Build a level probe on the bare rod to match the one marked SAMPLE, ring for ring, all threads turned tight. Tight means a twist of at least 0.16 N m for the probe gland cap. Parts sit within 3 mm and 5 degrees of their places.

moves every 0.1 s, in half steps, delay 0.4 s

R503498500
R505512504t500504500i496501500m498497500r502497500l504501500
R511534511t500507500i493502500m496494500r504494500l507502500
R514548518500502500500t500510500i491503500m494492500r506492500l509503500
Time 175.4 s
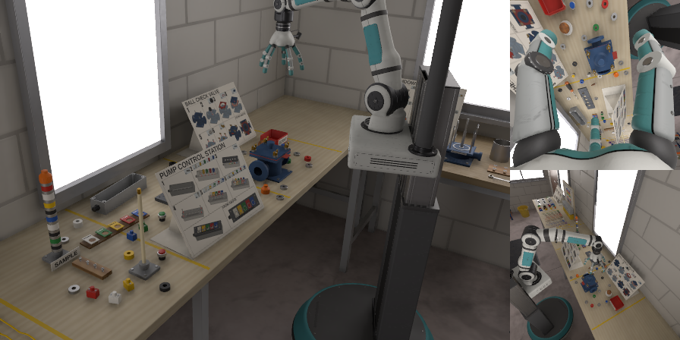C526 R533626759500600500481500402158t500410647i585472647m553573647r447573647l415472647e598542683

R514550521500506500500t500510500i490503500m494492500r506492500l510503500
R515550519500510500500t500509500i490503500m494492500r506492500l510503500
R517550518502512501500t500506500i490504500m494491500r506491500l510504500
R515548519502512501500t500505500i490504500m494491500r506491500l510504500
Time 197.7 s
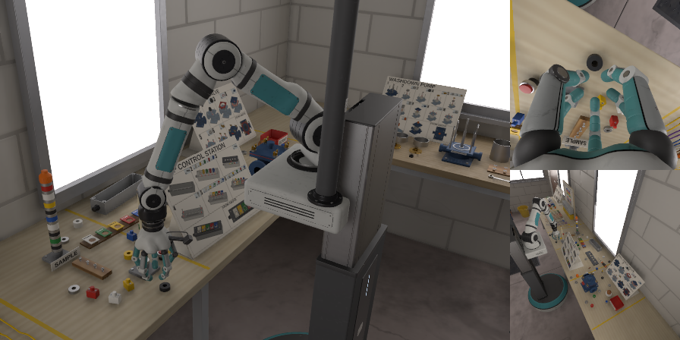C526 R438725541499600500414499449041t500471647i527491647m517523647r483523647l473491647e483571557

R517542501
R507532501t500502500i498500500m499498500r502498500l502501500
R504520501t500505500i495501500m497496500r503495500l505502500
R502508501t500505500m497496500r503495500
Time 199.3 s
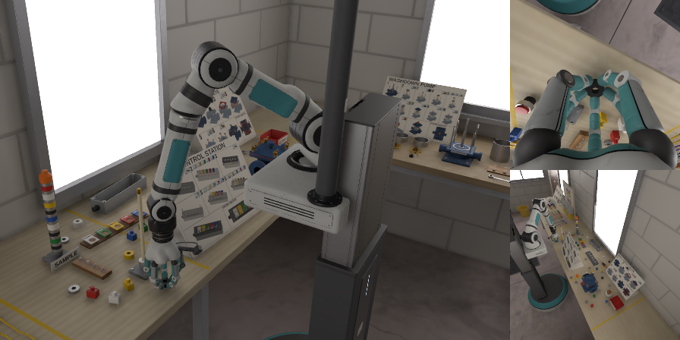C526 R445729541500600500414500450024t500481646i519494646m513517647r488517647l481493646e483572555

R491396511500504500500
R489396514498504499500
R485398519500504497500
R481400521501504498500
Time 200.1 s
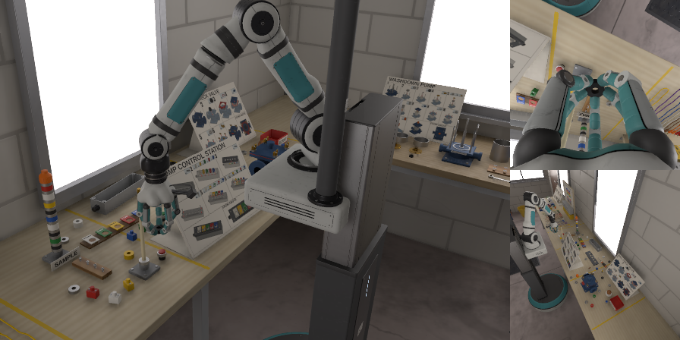C526 R441684545501600500411501455024t500481646i519494646m513517646r488517646l481493646e508548567

R459424547
R460442545501502498500
R468462538
R482482524
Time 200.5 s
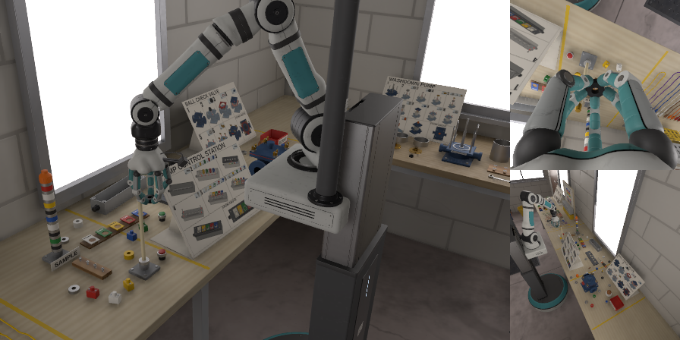C526 R434664553501600500409500458024t500481646i519494646m513517646r488517646l481493646e515543572

hold
hold
hold
Ri479505487m484483486l520510488
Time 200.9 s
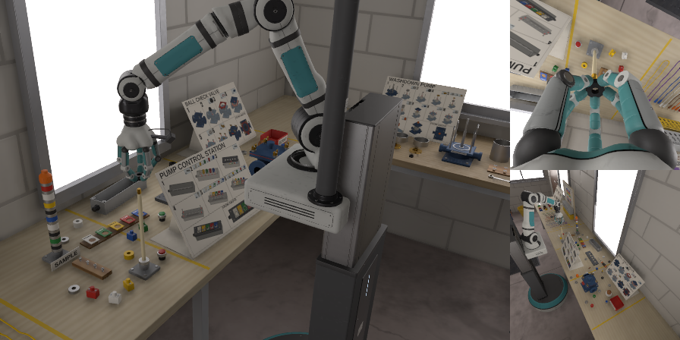C526 R426655560502600500409501458024t500481646i519494646m513517646r488517646l481493646e514544575

R503502500
R503516500500500503500
R503530500499500504500
R503534500
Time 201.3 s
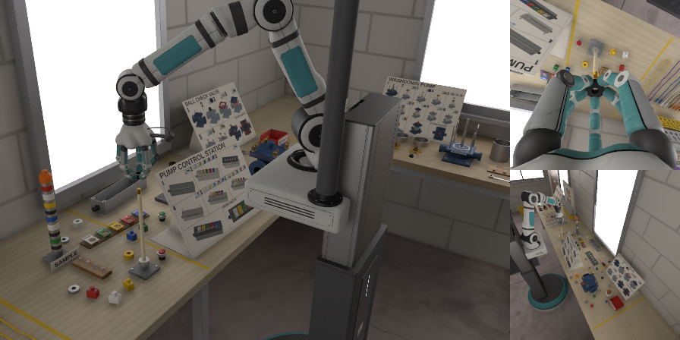C526 R426655560501600500409501458024t500481646i519494646m513517646r488517646l481493646e514544575

R503532500
R504526501
R503516502
R502512501
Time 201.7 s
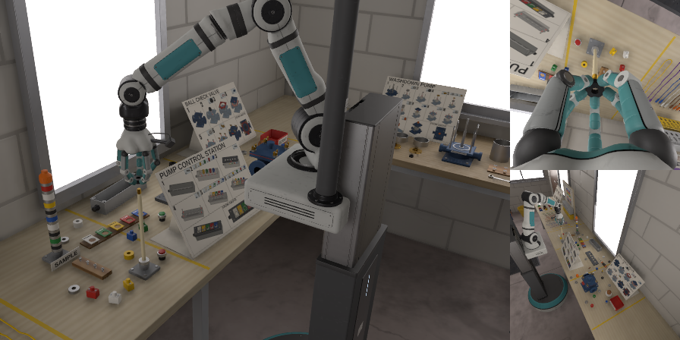C526 R426661560500600500409500458024t500481646i519494646m512517646r487517647l480493646e512544574

R503510500
R504506501l520511487
hold
hold
